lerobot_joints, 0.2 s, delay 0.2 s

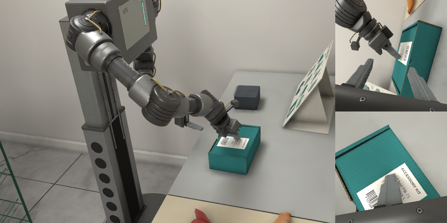R joints 60 22 -102 89 -28 -26 68, 521 -25 94, 31 46 -83, 91 -39 13, 0. L joints -16 6 -59 97 42 7 -91, 361 -4 140, 95 -29 -10, -10 0 -99, 69. Torso joints 920. Base. Camera 889 -1364 1031, -39 78 -49, 92 38 -12
{"right_j1.pos": 60.4, "right_j2.pos": 21.8, "right_j3.pos": -101.5, "right_j4.pos": 88.8, "right_j5.pos": -28.3, "right_j6.pos": -26.5, "right_j7.pos": 67.7, "right_grip.pos": 0, "left_j1.pos": -16.0, "left_j2.pos": 6.5, "left_j3.pos": -58.6, "left_j4.pos": 96.6, "left_j5.pos": 42.2, "left_j6.pos": 6.7, "left_j7.pos": -91.1, "left_grip.pos": 63, "t1.pos": 919.7, "forward.pos": 0.0, "left.pos": 0.0, "turn_left.pos": 0.0}

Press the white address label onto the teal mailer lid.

{"right_j1.pos": 58.6, "right_j2.pos": 23.8, "right_j3.pos": -102.5, "right_j4.pos": 97.1, "right_j5.pos": -27.9, "right_j6.pos": -33.3, "right_j7.pos": 69.2, "right_grip.pos": 0, "left_j1.pos": -15.9, "left_j2.pos": 6.4, "left_j3.pos": -58.6, "left_j4.pos": 96.6, "left_j5.pos": 42.2, "left_j6.pos": 6.6, "left_j7.pos": -91.1, "left_grip.pos": 63, "t1.pos": 919.6, "forward.pos": 0.0, "left.pos": 0.0, "turn_left.pos": 0.0}
